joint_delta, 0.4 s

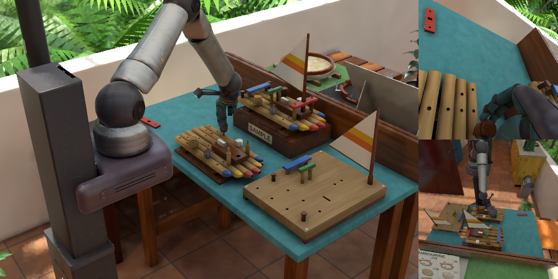R joints -26 63 -9 84 -92 -27 65, 577 272 88, 0 -4 -100, 51 86 -3, 21, tips 14 26 125, 23 61 125, 6 63 125, -10 43 56, -22 42 51. Torso joints 820. Base. Camera -421 -1022 986, 51 70 -50, 80 -60 -3

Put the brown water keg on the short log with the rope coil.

R501509502495506502493485t501510498i499495499m500495498r500499500l501499500
